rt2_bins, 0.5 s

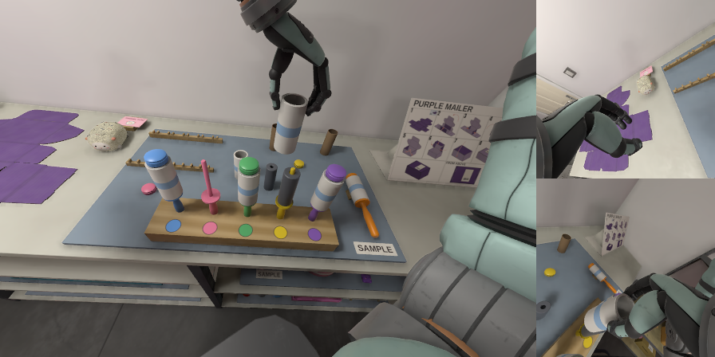R 401 -231 1174, 1 0 -100, -47 -89 0, 39, tips 13 14 104, 18 66 105, 4 65 105. L 615 273 1097, 2 0 -100, -100 1 -2, 27, tips 13 -19 104, 18 -59 105, 3 -59 105. Base. Head -29 37. Camera 172 -43 1304, 56 -39 -73, -48 -87 10

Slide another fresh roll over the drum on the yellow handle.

0 104 125 118 128 129 136 177 128 128 128 128 128 128 128 128 128 128 128 128 128 128 128 168 128 128 128 128 128 128 128 128 128 128 128 128 128 128
